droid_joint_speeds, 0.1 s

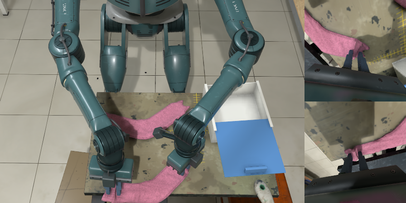R joints 82 -1 -87 29 -103 76 -143, 663 -80 16, 18 -2 -98, 11 99 0, 18. L joints 83 15 -90 53 -95 84 -93, 597 120 14, 0 0 -100, -75 66 0, 16. Torso joints 254. Base. Camera 1075 28 994, -59 0 -81, 0 100 0

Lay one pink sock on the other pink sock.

[0.01, -0.13, 0.02, -0.23, 0.03, 0.01, -0.10, 0.91, 0.00, -0.08, 0.00, -0.14, 0.00, -0.01, -0.05, 0.93, 0.000, 0.000, 0.000, 0.00]
